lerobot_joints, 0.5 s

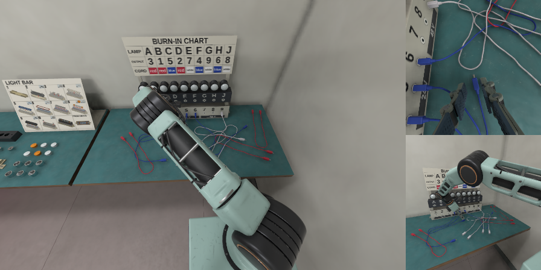R joints -44 70 -29 57 -1 68 110, 615 197 54, 8 -50 -86, -98 -18 1, 30. Torso joints 357. Camera -3 130 708, 64 -4 -77, -6 -100 0
{"j1.pos": -44.2, "j2.pos": 70.1, "j3.pos": -29.3, "j4.pos": 56.8, "j5.pos": -0.6, "j6.pos": 67.7, "j7.pos": 110.0, "grip.pos": 22, "t1.pos": 356.6}

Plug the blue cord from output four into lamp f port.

{"j1.pos": -44.1, "j2.pos": 70.6, "j3.pos": -29.2, "j4.pos": 58.2, "j5.pos": -0.5, "j6.pos": 65.8, "j7.pos": 110.2, "grip.pos": 22, "t1.pos": 356.6}
